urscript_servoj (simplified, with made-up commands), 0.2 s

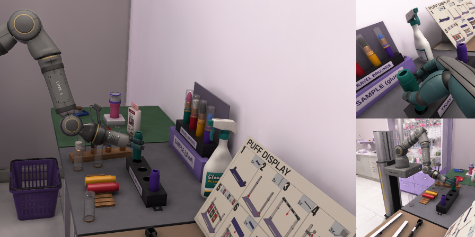R joints -8 51 -25 114 -7 -54 99, 603 -97 105, 79 47 -40, 50 -87 -2, 23, tips 13 21 104, 17 56 106, 4 57 106. Torso joints 519. Base. Camera 254 -1316 623, 35 88 -32, 94 -34 9
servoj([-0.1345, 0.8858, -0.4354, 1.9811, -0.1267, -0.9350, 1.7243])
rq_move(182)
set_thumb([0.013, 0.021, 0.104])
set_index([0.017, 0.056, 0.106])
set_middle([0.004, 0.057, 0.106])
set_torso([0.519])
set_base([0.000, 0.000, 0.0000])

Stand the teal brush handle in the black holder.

servoj([-0.1107, 0.9302, -0.4169, 1.9621, -0.1236, -1.0171, 1.7401])
rq_move(230)
set_thumb([0.014, 0.032, 0.102])
set_index([0.017, 0.047, 0.104])
set_middle([0.004, 0.052, 0.104])
set_base([0.000, 0.000, -0.0001])
